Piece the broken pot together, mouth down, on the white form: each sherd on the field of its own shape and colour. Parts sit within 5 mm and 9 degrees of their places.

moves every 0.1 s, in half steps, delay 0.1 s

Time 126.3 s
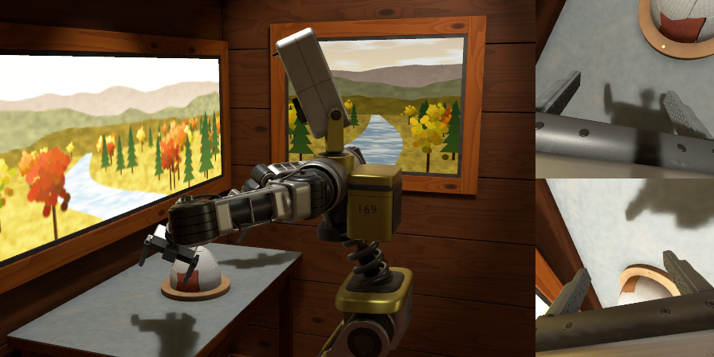C510 R465626707443582497581556483096e554582752 L432627618462583541591541502110e466570525

L496496495
L498500499499500502500
hold
hold
hold
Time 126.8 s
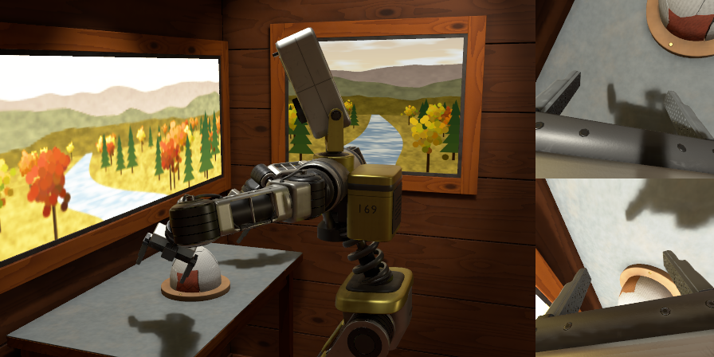C510 R465626707443582497581556483096e554582752 L431626617459582540590544503110e467569525

hold
hold
hold
hold
hold
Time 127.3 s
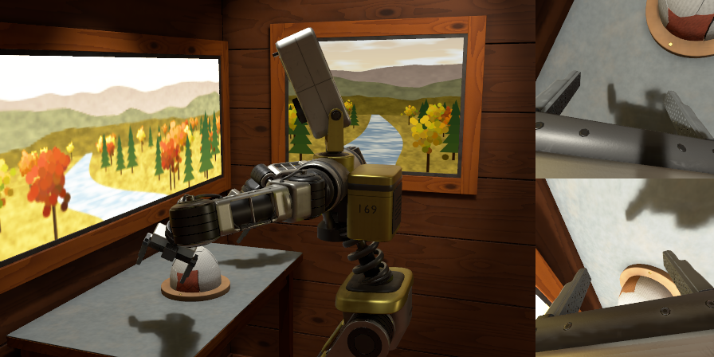C510 R465626707443582497581556483096e554582752 L431626617459582540590544503110e467569525

done
